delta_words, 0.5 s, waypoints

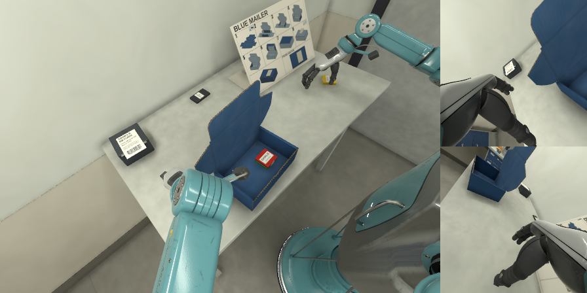R 334 576 676, -1 100 0, -99 -1 -12, 82, tips 15 -2 125, 21 95 126, 4 95 126. L -120 473 191, -1 100 0, 73 0 -68, 96, tips 15 12 123, 21 -105 125, 4 -106 126. Base. Camera 675, -8 82 57, 100 10 0

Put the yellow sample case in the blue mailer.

R right 103 down 31 away 125 cw 18 open 1i500500500m500501500 L right 0t500500500i500499500m500501500 B500500500
